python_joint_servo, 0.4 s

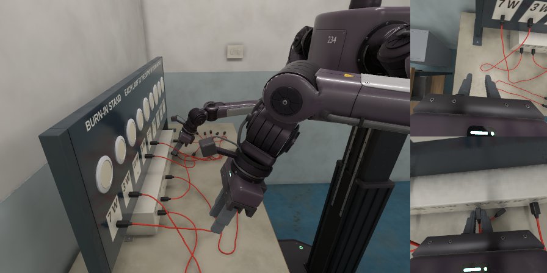R joints 13 20 -7 77 -26 -52 35, 613 -284 61, 53 0 -85, 0 -100 0, 12. L joints 41 81 -43 121 -71 -20 121, 463 346 259, 41 0 -91, 0 -100 0, 30. Torso joints 849. Base. Camera 494 670 596, -3 -90 -43, -100 3 -1
right.servo_j([0.226, 0.341, -0.124, 1.344, -0.461, -0.903, 0.609])
right.gripper.move(0.012)
left.servo_j([0.710, 1.421, -0.755, 2.103, -1.233, -0.357, 2.118])
left.gripper.move(0.030)
torso.move(0.849)
base.move(0.000, 0.000, 0.000)

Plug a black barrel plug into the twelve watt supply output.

right.servo_j([0.246, 0.340, -0.139, 1.317, -0.438, -0.883, 0.597])
right.gripper.move(0.000)
left.servo_j([0.714, 1.407, -0.755, 2.090, -1.242, -0.361, 2.113])
